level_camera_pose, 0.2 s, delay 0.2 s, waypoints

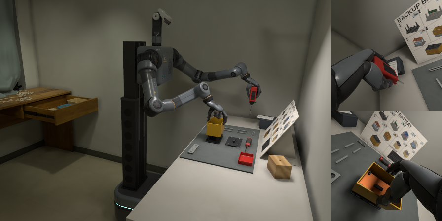R 332 479 1459, 0 100 1, 92 0 -38, 80, tips 16 -1 123, 28 96 125, 6 96 124, -13 41 58. L 641 370 1734, 2 100 1, -98 2 17, 36, tips 13 -21 123, 26 -72 125, 6 -74 125, -14 -67 121. Base. Camera 613, 1 28 96, 100 -3 0
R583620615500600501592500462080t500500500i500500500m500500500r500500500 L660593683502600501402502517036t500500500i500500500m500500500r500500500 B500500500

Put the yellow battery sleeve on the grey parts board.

R583613615500600501592501461065t503529499i499484501m500486499r500500499 L660592683502600501402502517021t506468490i498520494m500513496 B500500501
